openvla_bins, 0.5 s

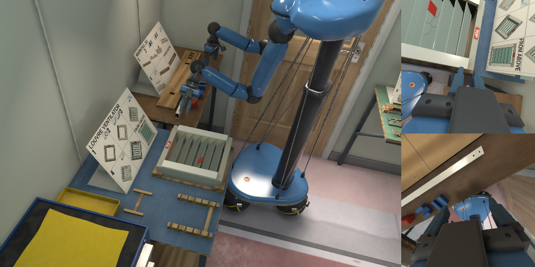R 62 -444 2117, -6 71 70, 54 -57 62, 94. L -84 -117 1722, -31 92 24, -95 -32 -1, 22. Base. Camera 1292, 6 -71 -70

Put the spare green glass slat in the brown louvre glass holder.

128 128 128 128 128 128 255 128 128 128 128 128 128 61 195 136 126
